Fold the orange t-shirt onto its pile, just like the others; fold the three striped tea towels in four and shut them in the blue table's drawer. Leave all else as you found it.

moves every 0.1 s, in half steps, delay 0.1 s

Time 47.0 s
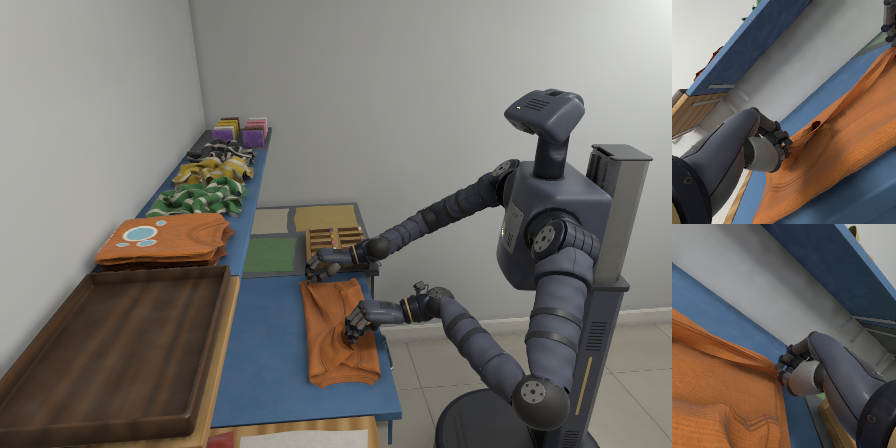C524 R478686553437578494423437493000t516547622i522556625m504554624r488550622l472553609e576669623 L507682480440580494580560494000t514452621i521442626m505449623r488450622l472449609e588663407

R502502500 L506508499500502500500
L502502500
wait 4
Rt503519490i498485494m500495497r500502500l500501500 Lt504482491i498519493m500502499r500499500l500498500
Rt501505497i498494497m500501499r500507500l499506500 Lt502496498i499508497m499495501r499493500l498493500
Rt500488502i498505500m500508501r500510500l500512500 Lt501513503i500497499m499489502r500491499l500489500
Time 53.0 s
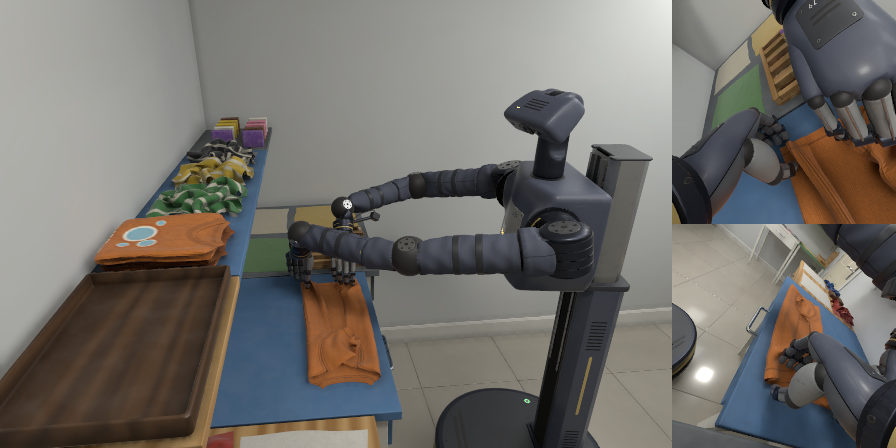C524 R506688558502599487500487401035t515522624i521572625m504573625r487573622l473575609e567640633 L473687555501600495517495402036t515479624i521427625m504427625r487427621l472426609e540634492

hold
R500500500
R500502498
R501508494 L501506494
R502512490 L500510490
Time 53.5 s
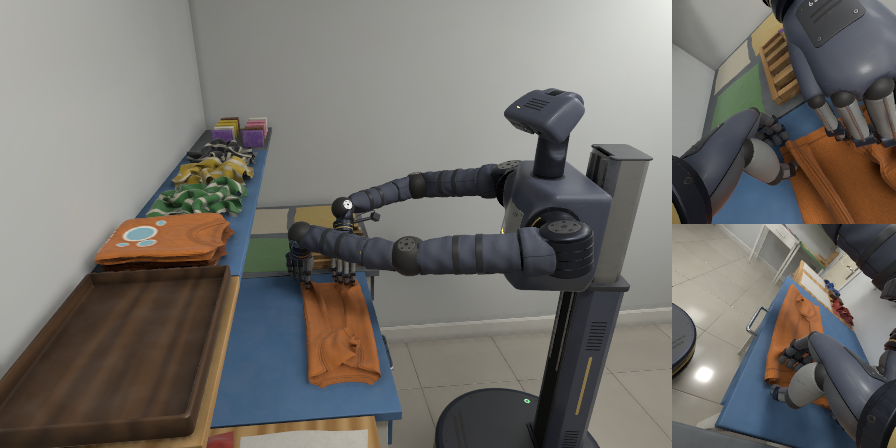C524 R506688558502599487500487401035t515522624i521572625m504573625r487573622l473575609e567640633 L473688555500600495517495402036t515479624i521427625m504427625r487427621l472426609e540634492

R501510492 L500508490
R499506496
hold
L500504502
L498506500
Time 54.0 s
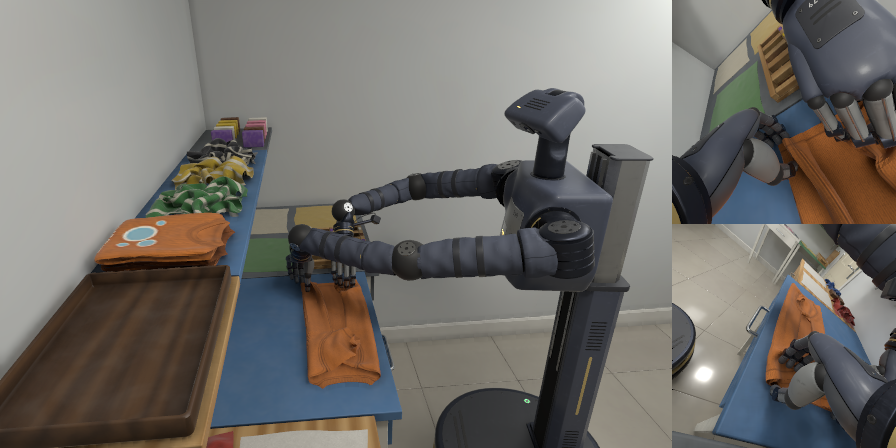C524 R506689556501599487499487401036t515521624i521572625m504573625r487573622l473575609e566641632 L473689553500600495517495402036t515479624i521427625m504427625r487427621l472426609e540636489

Rt500503500i500498500m500497500r500497500l500498500 L500506500t500497500i500503500m500503500r500503500l500502500
Rt500509499i500497500m500498500r500495500l500495500 L500504500t501491499m500502500r500505500l500505500
Rt501518496i500492499m500496499r500495500l500495500 L500506498t501482496i500508499m500504499r500505500
Rt502523494i500489498m500494498r500496500l500496500 L498506500t502478494i500510498m500506499r500504500l500504500
Rt501514496i500492498r500496500l500496500 L500506500t501486496m500505499r500504500l500503500
